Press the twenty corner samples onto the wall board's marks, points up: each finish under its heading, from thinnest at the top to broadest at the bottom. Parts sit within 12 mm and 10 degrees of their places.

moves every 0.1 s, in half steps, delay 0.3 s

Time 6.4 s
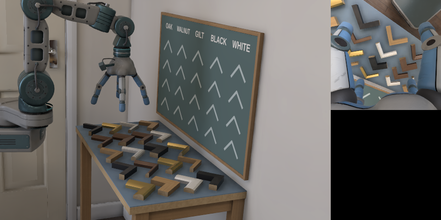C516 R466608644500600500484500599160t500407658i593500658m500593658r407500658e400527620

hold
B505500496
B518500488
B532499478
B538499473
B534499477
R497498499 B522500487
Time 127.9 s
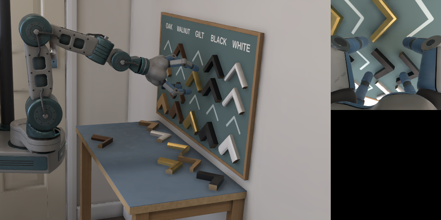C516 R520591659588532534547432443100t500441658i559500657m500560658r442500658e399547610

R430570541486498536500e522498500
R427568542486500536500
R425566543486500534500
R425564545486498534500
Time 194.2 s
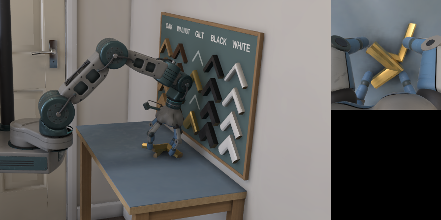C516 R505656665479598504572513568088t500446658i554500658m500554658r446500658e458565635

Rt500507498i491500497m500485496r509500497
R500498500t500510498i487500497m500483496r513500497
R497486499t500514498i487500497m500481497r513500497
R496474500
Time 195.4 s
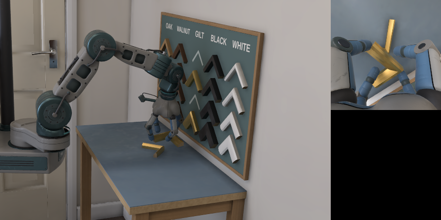C516 R506645671499597525583487554084t500449657i534500654m500553658r467500654e446557628

R505484517524522480500
R505484517525522477500
R504482516525520477500
R503482514526520479500
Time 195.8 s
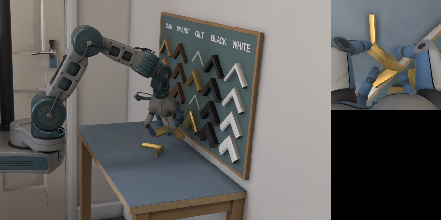C516 R507641676518590540587466537084t500449657i534500654m500553658r467500654e437553623

R505482513524520480500
R505480513523520478500
R504478511523522478500
R506478509526522479500
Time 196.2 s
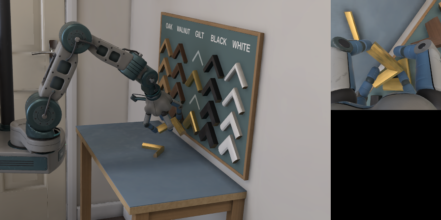C516 R509637679538577551584448516084t500449657i534500654m500553658r467500654e428551620

R505478507526520479500
R505478507523520478500
R507476506523520478500
R507476508524520480500
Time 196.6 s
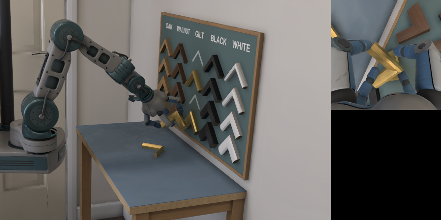C516 R511632682557560556575435493084t500449657i534500654m500553658r467500654e423550619

R510476504524522480500e490510513
R510476504523522478500e495510519
R510474503523522478500
R515474505523520478500
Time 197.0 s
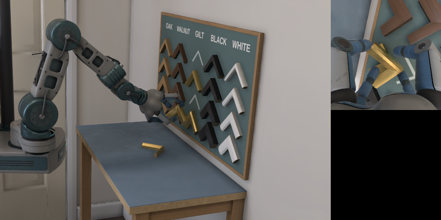C516 R512627683571543555564428474084t500449657i534500654m500553658r467500654e421550620

R521474504525520477500
R528472506525522477500
R536474509523522478500
R539476510521520478500
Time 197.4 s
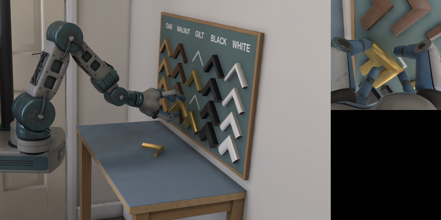C516 R516620683586519548544426450084t500449657i534500654m500553658r467500654e421553627

R527484504516514485500
hold
R502498499
hold
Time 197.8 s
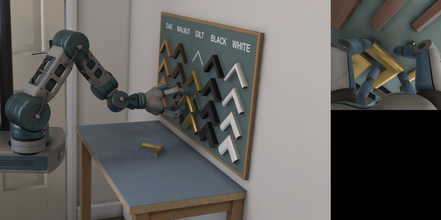C516 R523615685592501538528429435084t500449657i534500654m500553658r467500654e424562637

hold
hold
hold
R501500497
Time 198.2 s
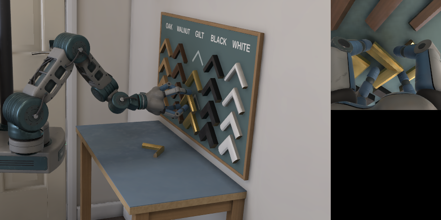C516 R523615685593500537526430434084t500449657i534500654m500553658r467500654e424563638

hold
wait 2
R515502505
R527502508499502498500
R530502511
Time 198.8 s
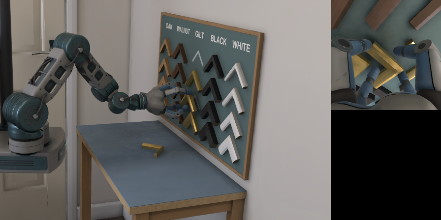C516 R524615685593500537526430434084t500449657i534500654m500553658r467500654e424563638

R523500510
hold
R510500503
hold
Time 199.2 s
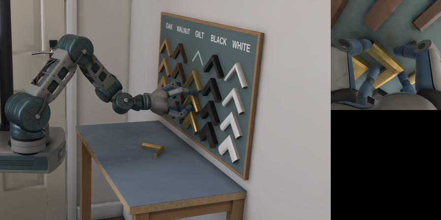C516 R528615686593499537525429434084t500449657i534500654m500553658r467500654e428564639

hold
R504500500t500506499m500490498
Rt500499500m500499500
Rt500498500i502500500m500502500r498500500
Rt500496500i505500500m500504500r495500500
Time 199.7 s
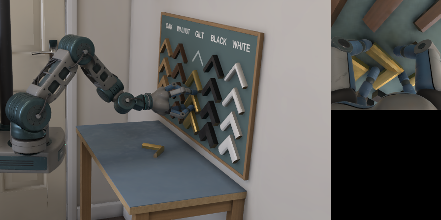C516 R529615686593499537525429434084t500449657i534500654m500553658r467500654e428564639

Rt500489500i518500502m500510500r482500502
Rt500488501i520500503m500511500r479500503
Rt500488501i518500503m500510500r482500503
Rt500491500m500502499r489500501
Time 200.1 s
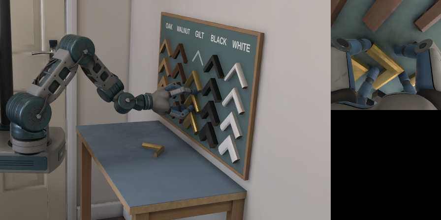C516 R529615686593499537526429434092t500446657i540500655m500557658r461500655e428564639

Rt500493500i506500501m500495500
Rt500501500m500496500r497500500
Rt500505500i503500500m500495500
R490500496
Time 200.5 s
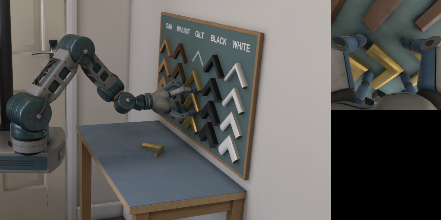C516 R529615686593499537526429434111t500433657i556500657m500564657r443500657e428564639

R469498487t500505500
R451506481497500508500i497500500m500496500r503500500
R447518480489500522500t500506500i490500499m500490499r510500499
R457530485485500532500t500502500i501500500m500501500r499500500
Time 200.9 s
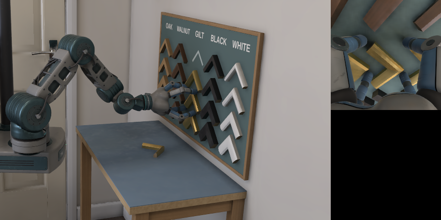C516 R526615685593499537526429434102t500438657i558500657m500559657r442500657e426564639

R469534493484498536500m500503500
R480536497483498539500
R485534500483498539500
R487532501483498537500
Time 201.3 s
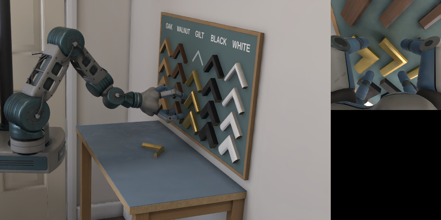C516 R517621682591520536539430440096t500442657i556500657m500557657r444500657e419556632

R490530502483496537500
R487528501483496539500
R487526499485498538500
R487526499484498536500
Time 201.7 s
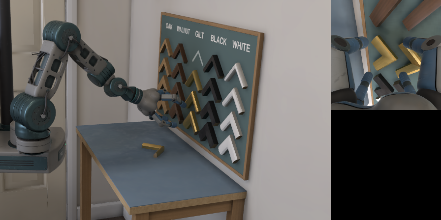C516 R514629682581548534558436449098t500441657i558500657m500559657r442500657e418551627

R487526499483498537500
R486526497483498537500
R484524498484498536500
R483524496484498536500
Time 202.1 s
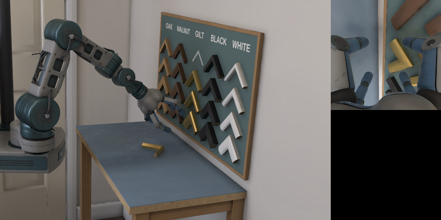C516 R511635682565571528574449457098t500441657i559500657m500559657r441500657e420550626

R481522497483500537500
R481522495483500537500
R479524496483498539500
R480526493485498538500
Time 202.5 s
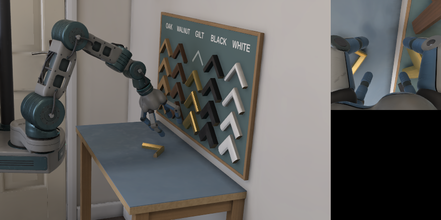C516 R506640681543588519586465463098t500441657i559500657m500559657r441500657e426551629

R480532493484498536500
R478540494483498537500
R475546493483498537500
R483538494488500529500
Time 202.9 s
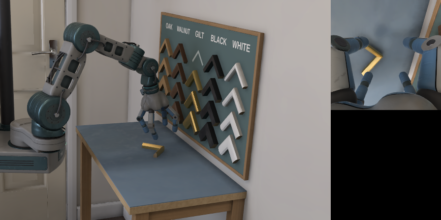C516 R502645679521597511593484467098t500441657i559500657m500559657r441500657e433553633

R490518496493500514500
hold
R500500500500500500500
hold
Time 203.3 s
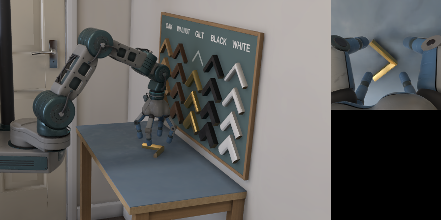C516 R497653678498600500595502469098t500441657i559500657m500559657r441500657e444558640

hold
R499512498
R497526499500502500500
R500534500e505516502
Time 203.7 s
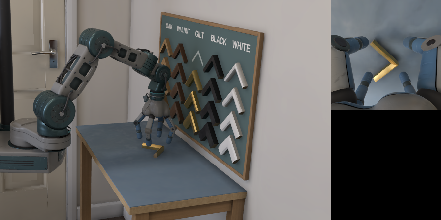C516 R497653678498600500595502469098t500441657i559500657m500559657r441500657e444558640

R500530500
R500518500
hold
hold
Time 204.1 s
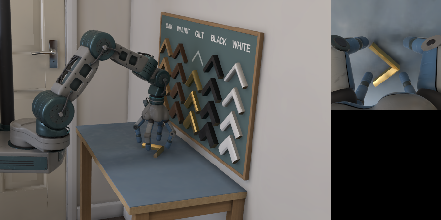C516 R497659678498600500595502468098t500441657i559500657m500559657r441500657e446561641

R499500498
hold
Rt500512500i488500500m500488500r512500500
R499502498503500501500
Rt500512500i488500500m500488500r512500500
Rt500501500i499500500m500496500r501500500
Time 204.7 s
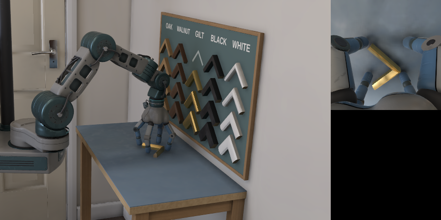C516 R497660678498600500595502468098t500442657i558500657m500559657r442500657e446561641

Rt500505499i495500499m500490499r505500499
Rt500509498i490500498m500483497r510500498
R500494500500498500500i489500497r511500497
R500480500t500514497i488500497m500479496r512500497
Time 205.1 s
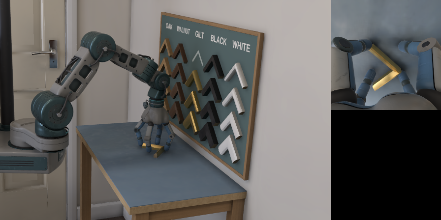C516 R497660677498600501595503468086t500448658i548500658m500554658r452500657e446561640

R505466502503500492500t500513498i493500498r507500498
R515456505511502478500
R520448507515502468500
R523442508516502464500
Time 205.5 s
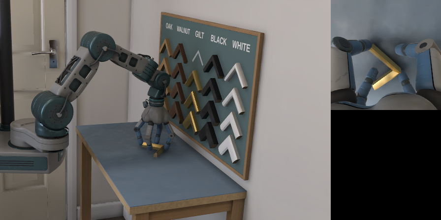C516 R497658677498600502595502469084t500450657i536500655m500553658r464500654e444559639

R523440508516502464500
R520438507516502464500
R519436505516502464500
R519432505516502464500
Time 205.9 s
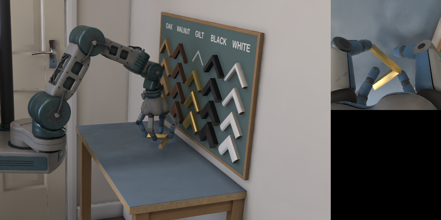C516 R502647679521597511593484467084t500449657i533500654m500553658r467500654e433554633

R519430505516502464500
R517428506517502463500
R516428507517502463500
R514426503516502464500
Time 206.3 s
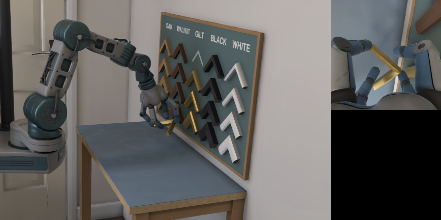C516 R507633681546586521585464462084t500449657i533500654m500553658r467500654e422550626

R516424502516502464500
R513424501516502464500
R512424504516502464500
R512422502516502464500
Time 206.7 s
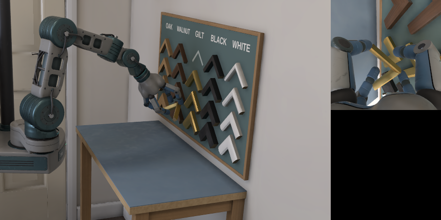C516 R511617682567568530573448456084t500449657i533500654m500553658r467500654e413547620

R512420502517502463500
R512420502517502463500
R517420504516502464500e487502499
R522422506516502464500
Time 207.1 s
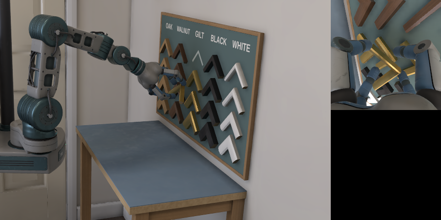C516 R513602682581548535559437450084t500449657i533500654m500553658r467500654e409547617

R527424508516502464500
R538430513517500463500
R534448510514500471500
R517476506
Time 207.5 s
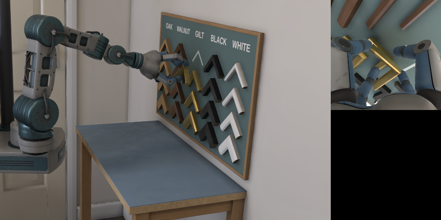C516 R518582684591518538539430440084t500449657i533500654m500553658r467500654e407547617

hold
hold
hold
R500500500
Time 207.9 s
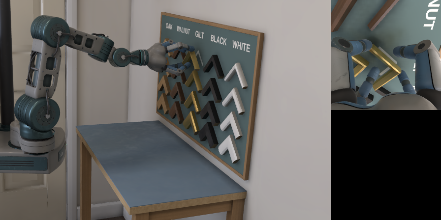C516 R523573685592500538527429435084t500449657i533500654m500553658r467500654e410548619

hold
R508500503
R523500508500502500500
R530500511
R526500511
R516500507
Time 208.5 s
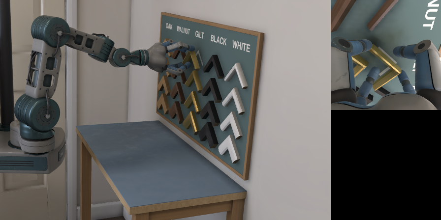C516 R524573686592500538527429435084t500449657i533500654m500553658r467500654e412548621

hold
hold
R508500503
hold
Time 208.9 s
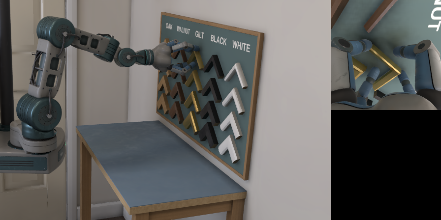C516 R528573687593500537526429434084t500449657i533500654m500553658r467500654e415548623

Rt500510498m500485497
R505500502t500503499m500495499
R503500501t500499500i501500500m500501500r499500500
Rt500497500i503500500m500503500r497500500
Rt500495500i506500500m500505500r494500500
Rt500489500i521500502m500511500r479500502
